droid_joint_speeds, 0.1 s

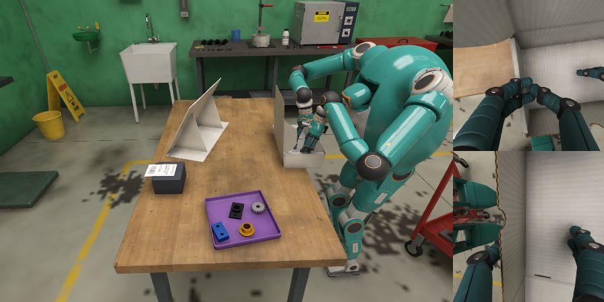R joints 65 41 -69 116 80 -81 84, 293 -41 835, -21 18 -96, 98 3 -21, 85, tips 0 -29 148, 12 74 147, -12 73 146. L joints 48 37 -44 129 48 -110 154, 362 103 884, 25 -5 -97, -22 -98 -1, 0, tips 0 10 144, 12 -2 146, -12 4 139. Torso joints 483. Base. Camera 710 1049 1495, -1 -84 -54, -100 2 -2

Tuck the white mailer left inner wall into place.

[0.00, 0.00, 0.00, 0.00, 0.00, 0.00, 0.00, 0.33, 0.000, 0.180, 0.000, 0.000, 0.000, 0.000, 0.000, 0.000, 0.000, 0.00, 0.00, 0.00, 0.00, 0.00, 0.00, 0.00, 1.00, 0.000, 0.000, 0.000, 0.000, 0.000, 0.000, 0.000, 0.000, 0.000, 0.000, 0.000, 0.000, 0.00]
